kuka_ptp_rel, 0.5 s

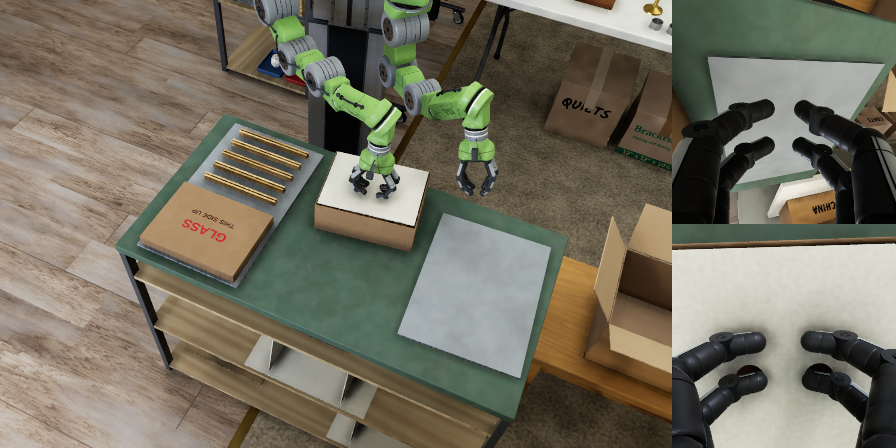R joints -43 54 38 21 123 136 -97, 554 214 113, 14 0 -99, -5 -100 -1, 25, tips 19 -20 131, 18 21 131, -18 22 131, -18 -22 131. L joints 35 -2 89 48 56 -143 -72, 498 493 151, 34 24 -91, 1 97 26, 16, tips 18 16 147, 18 -16 147, -18 -16 146, -18 16 147. Torso joints 556. Base. Camera 1719 337 1482, -60 -11 -79, -23 97 3

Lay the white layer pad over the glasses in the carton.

R: PTP_REL {A1 -0.32, A2 -0.26, A3 -0.55, A4 0.15, A5 -0.15, A6 -0.75, A7 0.13}
R: GRIP(24.6)
R: SET_middle({middle_x 0.0, middle_y -1.0, middle_z -1.0})
R: SET_ring({ring_x 0.0, ring_y 1.0, ring_z -1.0})
